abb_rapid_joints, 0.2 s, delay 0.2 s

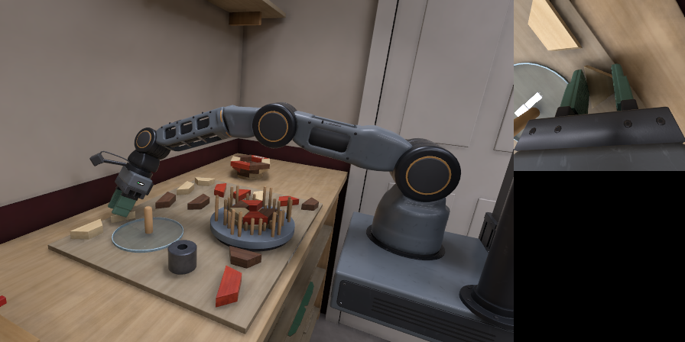R joints -8 72 38 30 55 112, 736 168 43, 24 45 -86, 88 -48 -1, 33. Torso joints 526. Base. Camera 149 664 373, 37 -88 -29, -91 -40 7
MoveAbsJ [-7.6,72.4,38.2,30.2,54.6,111.7], vmax, fine, tool0;
g_MoveTo 32.7;
Set_torso [525.7];
Set_base [0.0,0.0,0.0];

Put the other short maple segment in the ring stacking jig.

MoveAbsJ [-5.9,58.7,56.2,33.5,55.8,99.0], vmax, fine, tool0;
g_MoveTo 0.0;
